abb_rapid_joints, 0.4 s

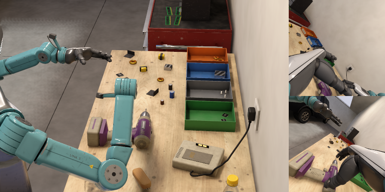R joints 55 37 -23 111 68 -85 7, 515 -164 177, 6 23 -97, 75 63 19, 82, tips 15 -2 124, 21 95 125, 4 95 125. L joints 59 41 -45 113 63 -29 103, 538 33 292, 1 -100 4, -99 0 14, 96, tips 15 12 123, 21 -106 124, 4 -106 125. Torso joints 311. Camera -362 -1346 1117, 54 66 -52, 77 -64 -1
T_ROB_R: MoveAbsJ [54.9,37.0,-22.8,111.3,68.0,-84.6,7.2], vmax, fine, tool0;
T_ROB_R: g_MoveTo 81.9;
T_ROB_R: Set_thumb [15.2,-1.6,124.4];
T_ROB_R: Set_index [21.2,95.3,125.2];
T_ROB_R: Set_middle [4.1,95.3,125.4];
T_ROB_L: MoveAbsJ [58.6,41.1,-45.0,113.0,62.9,-28.6,103.1], vmax, fine, tool0;
T_ROB_L: g_MoveTo 96.0;
T_ROB_L: Set_thumb [15.1,12.0,123.1];
T_ROB_L: Set_index [21.2,-105.7,124.2];
T_ROB_L: Set_middle [4.1,-106.2,125.3];
Set_torso [310.7];

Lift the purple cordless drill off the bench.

T_ROB_R: MoveAbsJ [48.2,36.3,-31.3,116.6,59.8,-75.4,-11.7], vmax, fine, tool0;
T_ROB_R: g_MoveTo 82.0;
T_ROB_R: Set_thumb [15.1,-1.9,125.0];
T_ROB_R: Set_index [21.2,95.7,125.8];
T_ROB_R: Set_middle [4.1,95.7,125.3];
T_ROB_L: MoveAbsJ [54.1,42.9,-46.3,110.2,69.5,-19.8,97.5], vmax, fine, tool0;
T_ROB_L: Set_index [21.2,-105.6,124.3];
T_ROB_L: Set_middle [4.1,-106.1,125.3];
